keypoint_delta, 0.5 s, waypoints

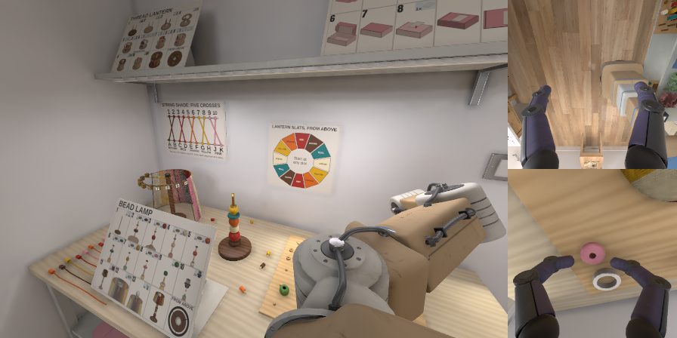R 472 565 504, 10 99 9, -68 0 73, 51, tips 0 -34 132, 0 34 133. L -519 298 -281, 0 100 0, 36 0 93, 126, tips 0 75 146, 0 -74 147. Base. Head -69 19. Camera 594, 0 33 95, 100 0 0

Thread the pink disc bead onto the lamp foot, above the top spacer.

R500519500503500497497500503t500500499i500500500 L500500500 B500500500 E500501
